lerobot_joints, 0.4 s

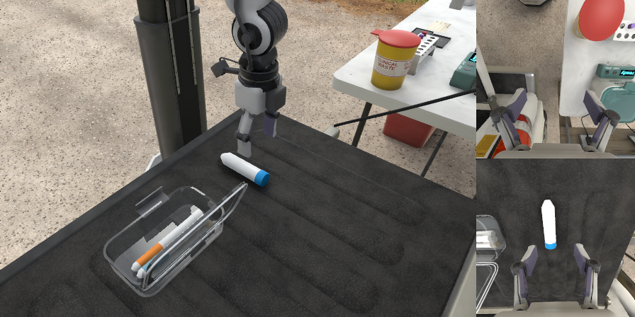R joints 125 16 106 -27 -19 12, 524 -336 95, 1 0 -100, 0 100 0, 66. L joints 124 0 68 0 -56 0, 679 248 232, 0 0 -100, 0 100 0, 96. Torso joints 737. Camera 844 -769 528, -48 57 -67, 76 64 -1
{"right_j1.pos": 125.0, "right_j2.pos": 15.9, "right_j3.pos": 105.9, "right_j4.pos": -27.1, "right_j5.pos": -19.4, "right_j6.pos": 12.4, "right_grip.pos": 68, "left_j1.pos": 124.1, "left_j2.pos": 0.0, "left_j3.pos": 68.2, "left_j4.pos": 0.0, "left_j5.pos": -55.8, "left_j6.pos": 0.0, "left_grip.pos": 100, "t1.pos": 737.5}

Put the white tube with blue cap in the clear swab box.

{"right_j1.pos": 122.9, "right_j2.pos": 19.4, "right_j3.pos": 108.4, "right_j4.pos": -39.1, "right_j5.pos": -16.2, "right_j6.pos": 21.3, "right_grip.pos": 68, "left_j1.pos": 124.1, "left_j2.pos": 0.0, "left_j3.pos": 68.2, "left_j4.pos": 0.0, "left_j5.pos": -55.7, "left_j6.pos": 0.0, "left_grip.pos": 100, "t1.pos": 737.5}
